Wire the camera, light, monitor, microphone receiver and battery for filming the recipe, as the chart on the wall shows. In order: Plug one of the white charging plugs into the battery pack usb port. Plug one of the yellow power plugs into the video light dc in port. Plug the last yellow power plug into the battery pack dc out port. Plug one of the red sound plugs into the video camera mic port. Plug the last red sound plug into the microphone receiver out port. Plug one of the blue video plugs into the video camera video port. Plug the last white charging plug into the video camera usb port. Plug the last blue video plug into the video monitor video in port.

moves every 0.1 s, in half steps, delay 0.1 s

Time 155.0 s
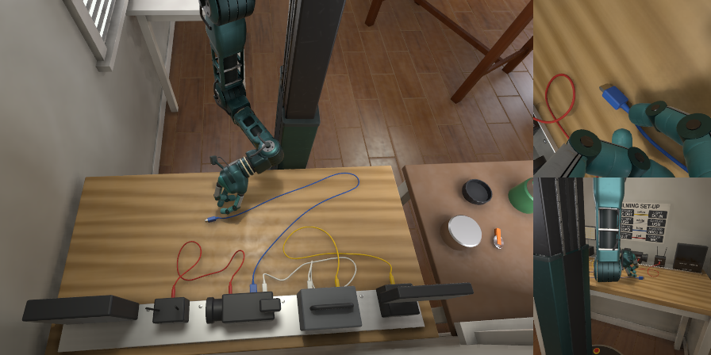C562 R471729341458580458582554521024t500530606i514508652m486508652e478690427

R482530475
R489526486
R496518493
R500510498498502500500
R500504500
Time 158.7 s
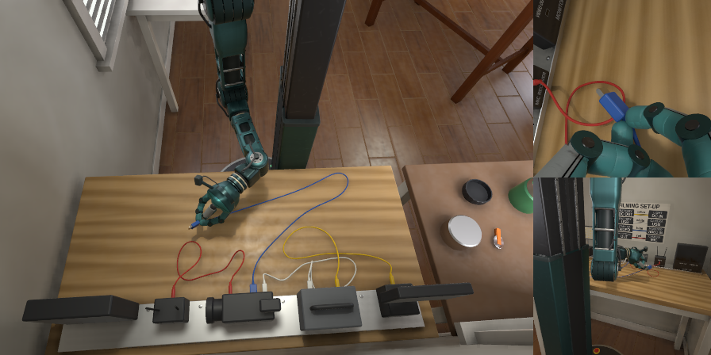C562 R460721328438564456528571564014t500529604i511506651m496502647e480690427

B506500501
B517500502
B532500503
B544500504
B554500505
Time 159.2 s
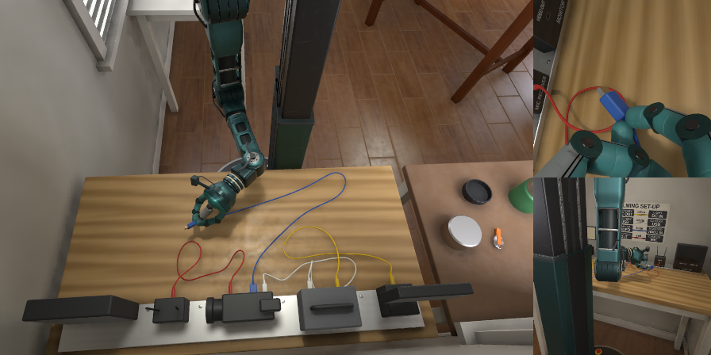C562 R456721327438564455527572564014t500529604i511506650m497502647e473690426

B561500506
B566500507
B566500508
B564500509
B558500508
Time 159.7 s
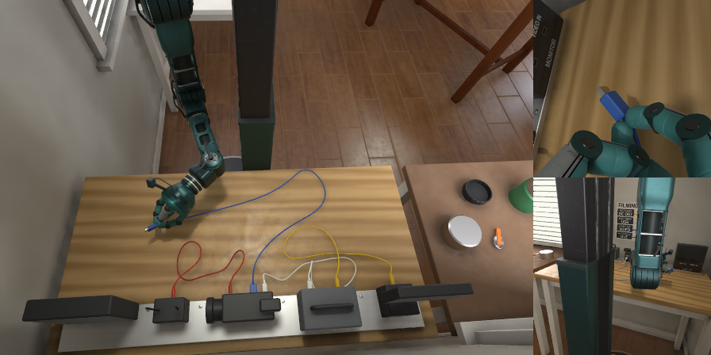C562 R426721325439565454526571565014t500529604i511506650m497502647e443690425

B549500507
B538500505
B525500504
hold
hold
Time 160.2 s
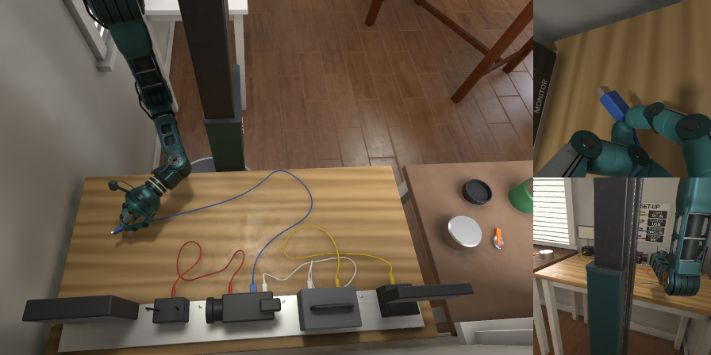C562 R404721322441565452525571566014t500529604i511506650m496502647e419690423

hold
hold
hold
hold
hold
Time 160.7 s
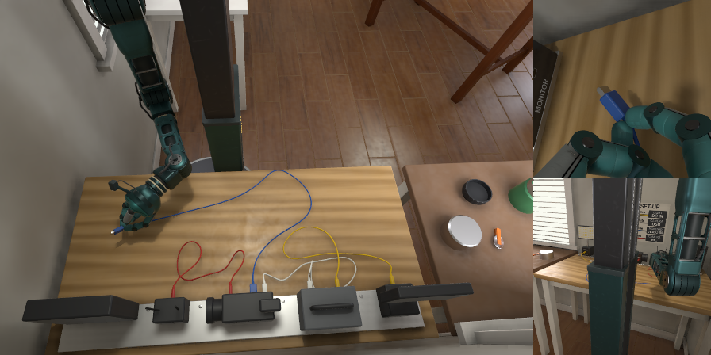C562 R405721322440564452525571566014t500529604i511506650m496502647e419690423

hold
hold
hold
hold
R498500498
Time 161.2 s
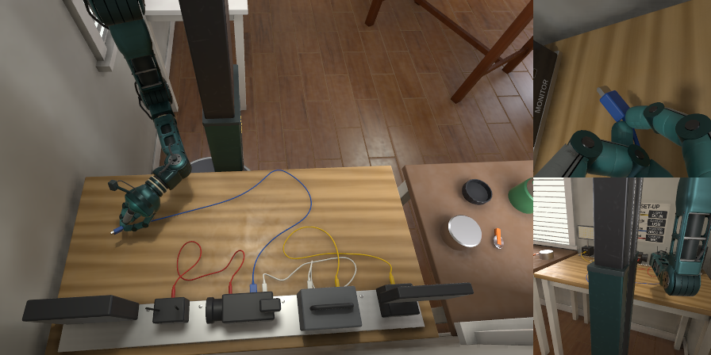C562 R405721322440564452525571566014t500529604i511506650m496502647e419690422

R497502492505498507500
R496502487511494516500
R490502475517490528500
R483504468522488535500
R479504461527486542500
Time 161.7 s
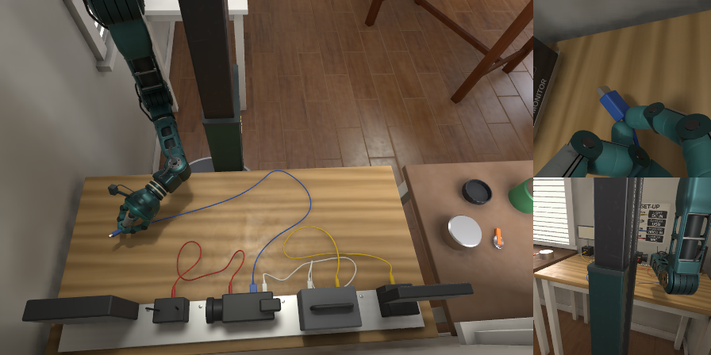C562 R404722320435561454515569571014t500529604i511506650m496502648e420690420

R479504459530486544500
R479504457530486546500
R479506457530484546500
R481506457532484543500
R479506457532484543500
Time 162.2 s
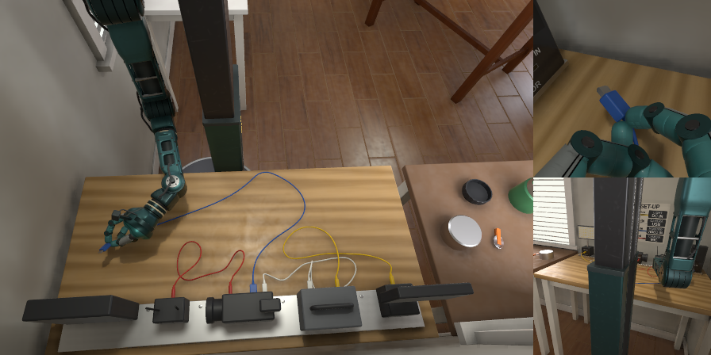C562 R398722309420544459482547586014t500529604i511506650m496502648e423690410

R479506457532484543500
R479508457532482543500
R480510453533482541500
R480512451533482539500
R482514452530484534500
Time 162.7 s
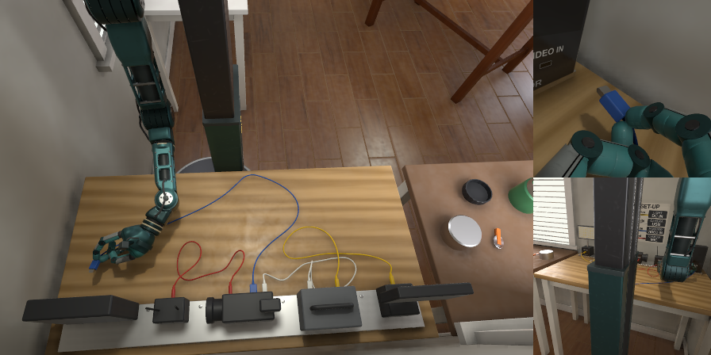C562 R392724298413522457458509590014t500529604i511506650m496502648e425689400

R487514458525486528500
R492512467517490519500
R498510476512494512500
R500508488
R499504496
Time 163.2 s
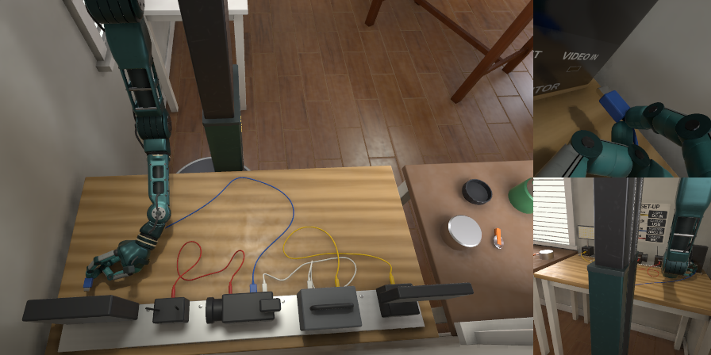C562 R389726288413511451450481584014t500529604i511506650m496502648e424687390

R500500500502500498500
hold
hold
hold
R500502488499500494500
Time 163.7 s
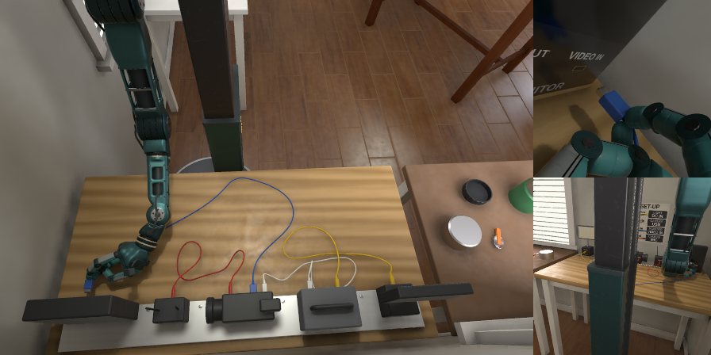C562 R389727287414512451450479584014t500529604i511506650m496503648e424687389

R502502477498500490500
R502502475496500488500
R503504479498500490500
R501502484499500492500
R502502489499500494500
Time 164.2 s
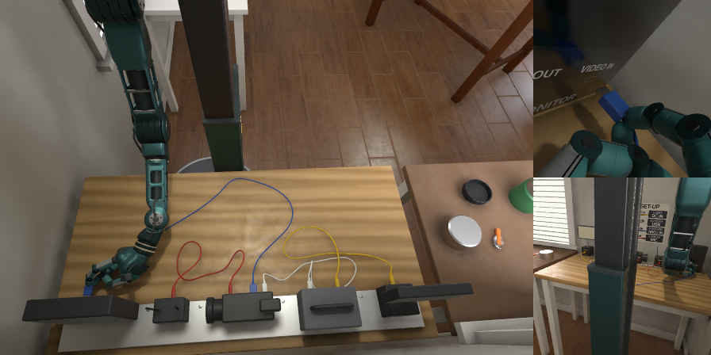C562 R390727283415518451448484584014t500529604i511506650m495503648e425685385

hold
hold
hold
R502498500
R506496497
R508494497
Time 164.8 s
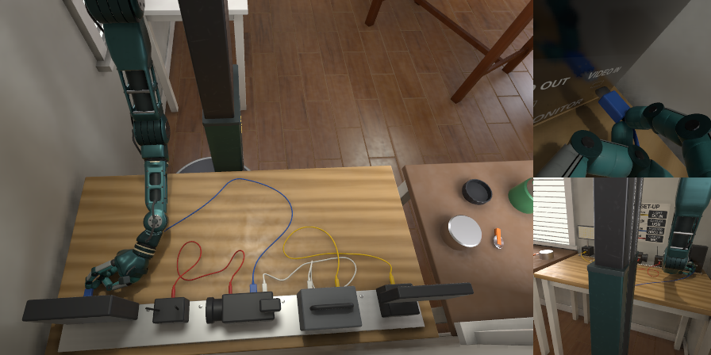C562 R390728281415520451448486584014t500529604i511506650m495503648e425685384

R506494497
R500498498
R495502497
R493504497
R493506497
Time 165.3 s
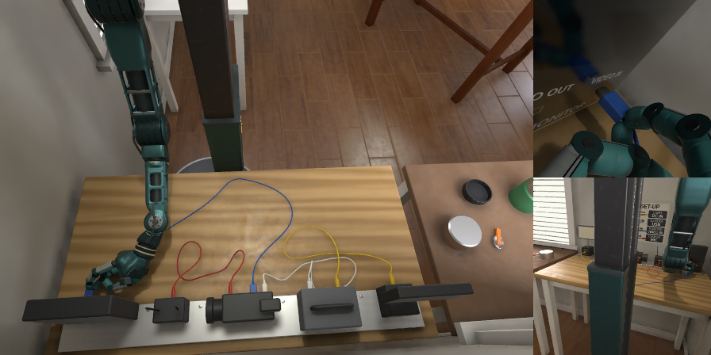C562 R391727280415519451448486584014t500529604i511506650m495503648e425684383

R491506497
R493504497501500504500
R497504496500500510500
R501502496498500511500
R505500495499500506500
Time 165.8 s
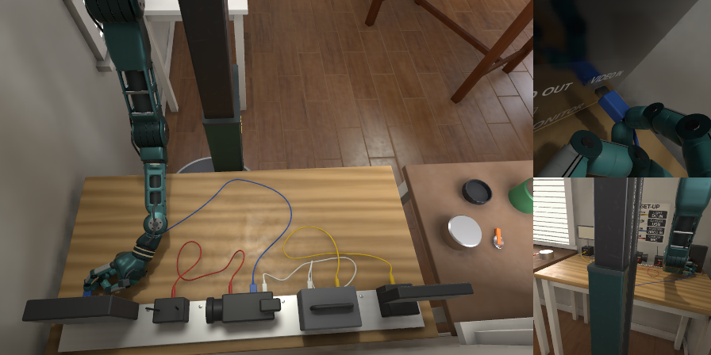C562 R389728280414517451449484584014t500529604i511506650m496503648e425683380

R505496495500500498500
R505494493502500489500
R503494493501500484500
R503494491502498486500
R500498490
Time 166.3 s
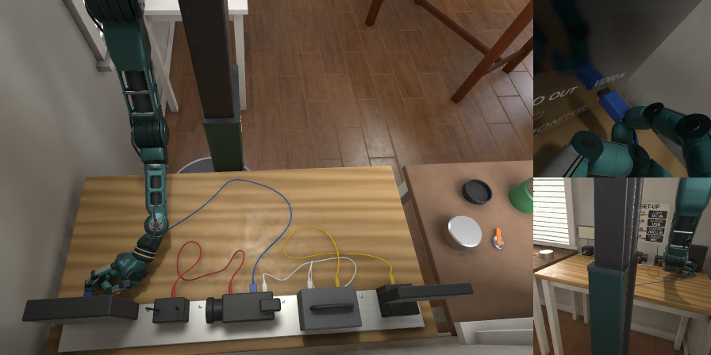C562 R390728279415520452449486585014t500529604i511506650m495503648e425683380

R500500486500498502500
R501498482499500506500
R505496479499498506500
R506496477
R504498477
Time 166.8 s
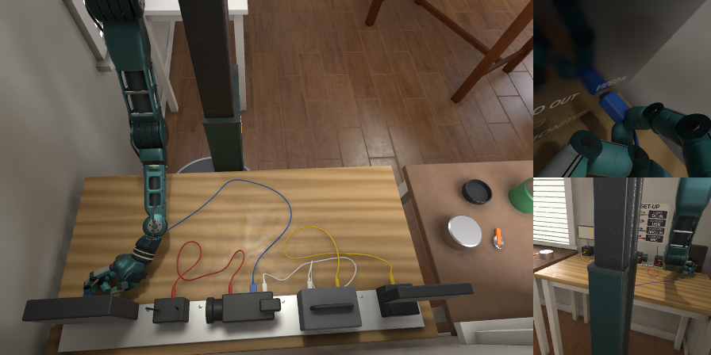C562 R390728278415519451448486585014t500529604i510506650m495503648e425682378

R502496475
R499504496500500500500
R499500496t500501502
Rt500500499
hold
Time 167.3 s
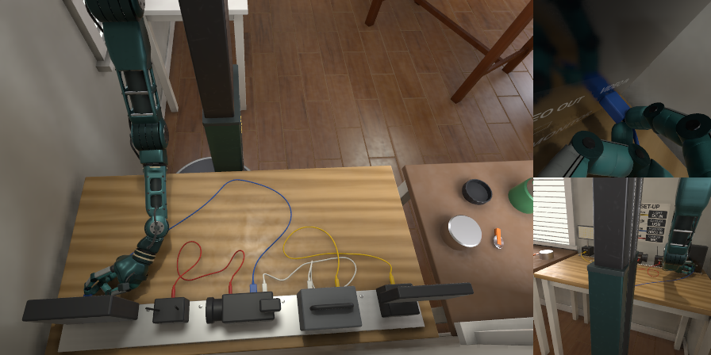C562 R390728277414519452449486585015t500529605i511506650m495503648e425682377

hold
hold
R501498496500498500500
R500498500
R500498502
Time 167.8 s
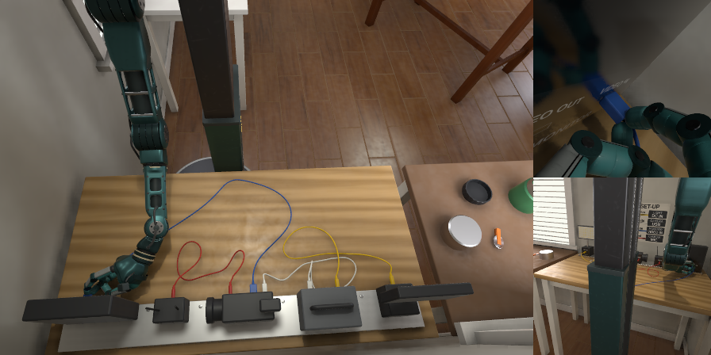C562 R390728277415519452449486585015t500529603i511506650m495503648e425682378

hold
hold
hold
hold
R500500502t500500499i507504499m491505502
